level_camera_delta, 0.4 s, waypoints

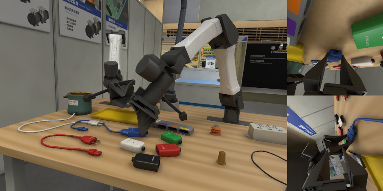R -72 130 629, 59 21 -78, -1 97 25, 41. L 6 213 568, -55 83 -1, 2 0 -100, 39. Camera 233, 1 17 99, 100 -4 0

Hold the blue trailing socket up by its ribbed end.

R501508489500500500500 L504486503505500497490
